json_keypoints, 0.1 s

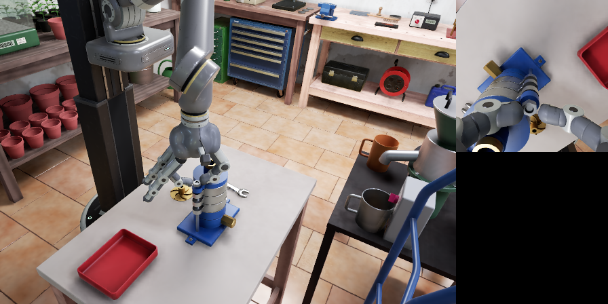R 582 -419 184, 0 0 -100, -77 -64 0, 15, tips 0 -22 157, 30 115 165, 0 17 159, -30 114 166. Camera 890 -948 713, -32 75 -58, 90 42 5
{"arm": {"points": [582.0, -419.5, 303.7, 595.7, -408.2, 183.7, 568.6, -430.8, 183.7], "thumb": [0.0, -21.6, 157.2], "index": [30.3, 114.8, 164.9], "middle": [0.0, 17.1, 158.9], "ring": [-30.3, 114.1, 166.0]}}

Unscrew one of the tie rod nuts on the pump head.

{"arm": {"points": [582.3, -418.1, 303.7, 600.3, -414.0, 183.7, 564.6, -422.2, 183.6], "thumb": [0.0, -21.7, 157.4], "index": [30.3, 119.8, 160.9], "middle": [0.0, 17.2, 158.8], "ring": [-30.3, 120.0, 161.0]}}
